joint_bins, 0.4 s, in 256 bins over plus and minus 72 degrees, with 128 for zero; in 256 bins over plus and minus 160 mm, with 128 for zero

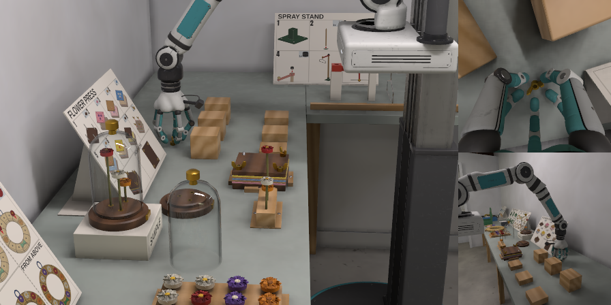R joints 4 66 79 0 34 -20, 662 -45 27, 0 0 -100, 97 26 0, 42, tips 0 -29 147, 28 -9 147, 17 24 147, -17 23 147, -27 -9 147. Torso joints 864. Base. Camera 293 1940 730, 9 -93 -35, -100 -9 -1

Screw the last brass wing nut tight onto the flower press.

128 130 126 128 127 128 68 128 128 128 128 128 128 128 128 128 128 128 128 128 128 128 128 128 128 128
